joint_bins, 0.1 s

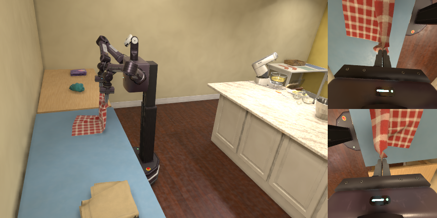R joints 134 31 -114 135 -64 22 103, 337 -90 1078, 8 0 -100, 100 0 8, 2. L joints 140 53 -123 142 -73 20 -95, 334 191 1076, 8 0 -100, -100 0 -8, 2. Torso joints 778. Base. Camera 615 1943 1846, -38 -82 -42, -92 38 8

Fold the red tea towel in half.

121 123 122 129 133 119 131 0 121 126 120 130 135 117 129 3 128 128 128 128
